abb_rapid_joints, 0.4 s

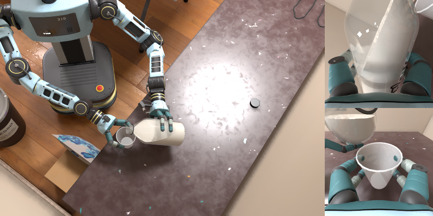R joints 85 -11 -96 48 -146 13 -32, 662 244 58, 65 72 -25, 74 -67 0, 62, tips 19 -39 131, 19 40 131, -19 37 131, -19 -37 131. L joints 22 45 -4 99 -142 25 -146, 676 383 115, 100 -9 0, -4 -42 -91, 94, tips 18 58 130, 19 -53 132, -19 -52 132, -19 57 130. Torso joints 432. Camera 1103 247 1434, -37 11 -92, 17 98 5
T_ROB_R: MoveAbsJ [85.1,-10.6,-96.3,47.6,-146.4,12.7,-31.7], vmax, fine, tool0;
T_ROB_R: g_MoveTo 62.3;
T_ROB_R: Set_thumb [18.6,-38.6,130.8];
T_ROB_R: Set_index [18.6,39.9,131.1];
T_ROB_R: Set_middle [-18.6,37.0,130.9];
T_ROB_R: Set_ring [-18.6,-36.5,131.0];
T_ROB_L: MoveAbsJ [21.7,45.0,-4.0,98.6,-141.8,24.9,-145.9], vmax, fine, tool0;
T_ROB_L: g_MoveTo 94.3;
T_ROB_L: Set_thumb [18.3,57.7,129.9];
T_ROB_L: Set_index [18.6,-52.7,132.2];
T_ROB_L: Set_middle [-18.6,-52.4,131.9];
T_ROB_L: Set_ring [-18.6,57.5,130.4];
Set_torso [431.5];

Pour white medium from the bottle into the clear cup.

T_ROB_R: MoveAbsJ [84.9,-10.0,-95.7,48.8,-147.2,13.3,-31.5], vmax, fine, tool0;
T_ROB_R: g_MoveTo 49.4;
T_ROB_R: Set_thumb [18.6,-36.4,130.8];
T_ROB_R: Set_index [18.6,38.2,131.2];
T_ROB_R: Set_middle [-18.6,38.0,130.9];
T_ROB_R: Set_ring [-18.6,-38.5,131.1];
T_ROB_L: MoveAbsJ [21.7,45.1,-3.7,99.2,-142.0,25.5,-145.7], vmax, fine, tool0;
T_ROB_L: g_MoveTo 79.4;
T_ROB_L: Set_thumb [18.4,14.0,126.9];
T_ROB_L: Set_index [18.6,0.7,123.2];
T_ROB_L: Set_middle [-18.6,1.0,123.0];
T_ROB_L: Set_ring [-18.6,-4.2,119.2];
